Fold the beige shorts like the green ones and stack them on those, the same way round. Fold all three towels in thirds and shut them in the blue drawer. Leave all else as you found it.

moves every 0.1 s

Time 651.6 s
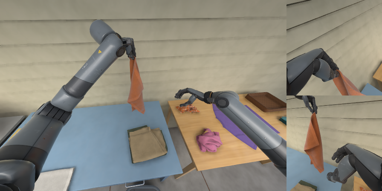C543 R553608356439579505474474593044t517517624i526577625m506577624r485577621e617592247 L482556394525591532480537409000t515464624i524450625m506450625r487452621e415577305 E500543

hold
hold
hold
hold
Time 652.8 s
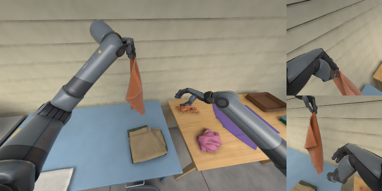C543 R553608356439579505474474593044t517517624i526577625m506577625r485577621e617592247 L482556394525591532480537409000t515464624i524450625m506450625r487452621e415577305 E500543

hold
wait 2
R497500503498498502500t500503500i500497500m500497500r500497500
R492499507496497505500t500507500m500498500
R487499511494495508500t500502500i500498500
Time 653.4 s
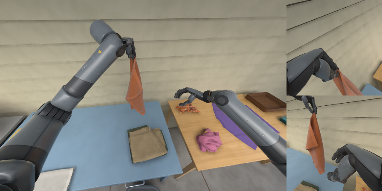C543 R551607358436577501473476593040t517519624i526575625m506575624r485575621e616593250 L482556394525591532480537409000t515464624i524450625m506450625r487452621e415577305 E500543

R484499514492494510500t500506499i500497500m500498500
R482498516492493510500t500499500i500499500m500499500
R480498516492493511500
R479499515492493511500i500501500
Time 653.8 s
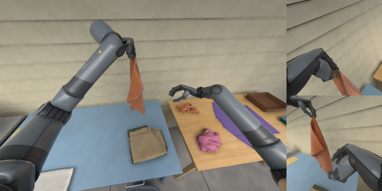C543 R543606363426566485466483592036t517521623i526573625m506574624r485575621e611596263 L482556394525591532480537409000t515464624i524450625m506450625r487452621e415577305 E500543

R479500515492493510500t500498500
R478500516492493510500
R477501516491493510500
R475501516492494510500
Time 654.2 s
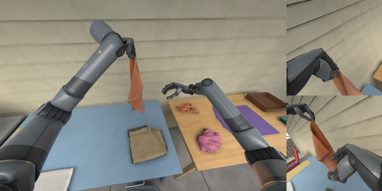C543 R535606369420553471459488590038t517520623i526574625m506574624r485575621e601599276 L482556394525591532480537409000t515464624i524450625m506450625r487452621e415577305 E500543

R474501517492495509500
R473501517492495508500
R472501518492496507500
R472502518492496507500
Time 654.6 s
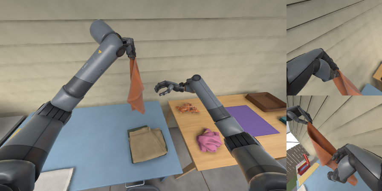C543 R521606377417535457452494588038t517519623i526574625m506574624r485575621e590599288 L482556394525591532480537409000t515464624i524450625m506450625r487452621e415577305 E500543

R472502517493497507500
R472502517493497507500
R473502516493497506500
R477501513495497505500
